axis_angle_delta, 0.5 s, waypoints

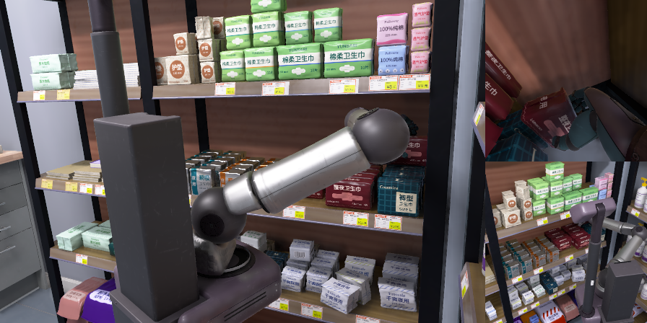R 739 -62 1053, 59 -37 -72, 80 34 49, 66, tips 15 6 125, 21 87 126, 4 86 126, -13 87 122, -27 87 110. Base. Camera -391 -607 1330, 64 73 -25, 74 -67 -7

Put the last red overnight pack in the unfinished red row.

position: 0.0 0.0 -0.5; rotation: 0.61 0.54 0.59 0.4; gripper: 6.0; thumb: 0.0 0.6 0.0; index: 0.0 -0.3 0.0; middle: 0.0 -0.3 0.0; ring: 0.0 -0.6 0.0; little: -0.1 -0.4 -0.1
base: 0.0 0.0 0.0
